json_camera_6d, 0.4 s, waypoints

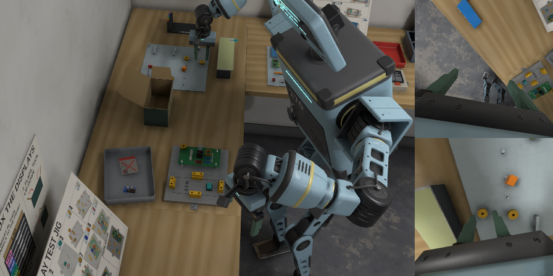R -26 -358 2304, -5 71 70, -100 -8 1, 36. L 90 205 1388, -5 70 71, -53 -62 58, 110. Base. Camera 1430, 5 -70 -71
{"right": {"position": [-0.026, -0.358, 2.304], "rotation": [-0.067, 0.700, -0.711, -0.997, -0.082, 0.013], "gripper": 0.036}, "left": {"position": [0.090, 0.205, 1.388], "rotation": [-0.847, 0.350, -0.400, -0.530, -0.622, 0.576], "gripper": 0.110}, "base": [0.000, 0.000, 0.000]}

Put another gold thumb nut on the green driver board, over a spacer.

{"right": {"position": [-0.023, -0.343, 2.318], "rotation": [-0.069, 0.706, -0.705, -0.997, -0.080, 0.017], "gripper": 0.037}, "left": {"position": [0.090, 0.205, 1.387], "rotation": [-0.847, 0.350, -0.401, -0.530, -0.622, 0.576], "gripper": 0.110}, "base": [0.000, 0.000, 0.000]}
